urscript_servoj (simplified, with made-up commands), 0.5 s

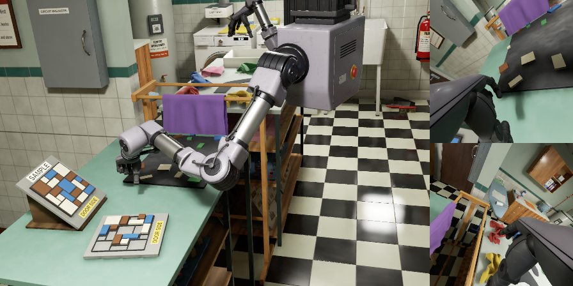R joints 65 23 87 23 -115 -1, 611 -426 402, 0 0 -100, 100 0 0, 96, tips 15 -12 123, 26 105 124, 5 106 125, -16 106 122, -40 102 103. L joints 5 44 103 57 -68 -25, 501 435 51, 6 5 -100, -85 53 -2, 29, tips 15 -16 109, 24 -77 109, 5 -44 74, -11 -40 66, -27 -38 59. Torso joints 789. Base. Camera -634 1381 783, 58 -72 -39, -80 -60 -7
right: servoj([1.1392, 0.4076, 1.5153, 0.3961, -2.0107, -0.0248])
right: rq_move(0)
right: set_thumb([0.015, -0.012, 0.123])
right: set_index([0.026, 0.105, 0.124])
right: set_middle([0.005, 0.106, 0.125])
right: set_ring([-0.016, 0.106, 0.122])
right: set_little([-0.040, 0.102, 0.103])
left: servoj([0.0945, 0.7680, 1.8002, 0.9993, -1.1886, -0.4345])
left: rq_move(177)
left: set_thumb([0.015, -0.016, 0.109])
left: set_index([0.024, -0.077, 0.109])
left: set_middle([0.005, -0.044, 0.074])
left: set_ring([-0.011, -0.040, 0.066])
left: set_little([-0.027, -0.038, 0.059])
set_torso([0.789])
set_base([0.000, 0.000, 0.0000])

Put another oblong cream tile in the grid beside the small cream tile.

right: servoj([1.1389, 0.4077, 1.5153, 0.3973, -2.0110, -0.0239])
left: servoj([0.2540, 0.4064, 1.7460, 0.6588, -1.3794, -0.3677])
left: set_index([0.023, -0.077, 0.109])
